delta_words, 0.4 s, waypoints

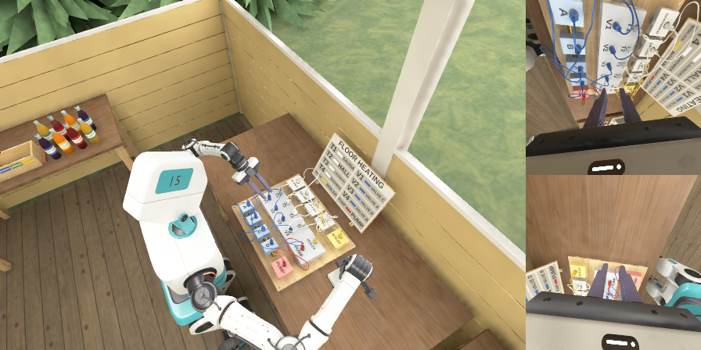R 178 1141 368, -11 97 22, -88 1 -47, 27. L -79 1144 749, 55 77 -34, 68 -17 71, 30. Base. Camera 1383, -7 80 60, 100 8 0

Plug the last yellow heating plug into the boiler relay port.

done
